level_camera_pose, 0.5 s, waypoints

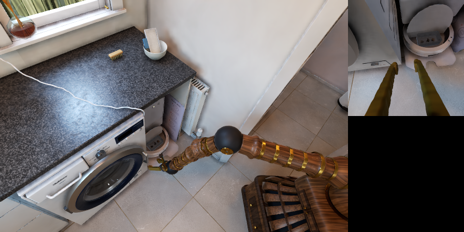R -22 1524 611, -37 84 39, 72 0 69, 64. Camera 1712, 7 81 59, 100 -9 0
R494881403463584539572500569064

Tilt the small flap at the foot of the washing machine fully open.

R478889379462584539572500569064
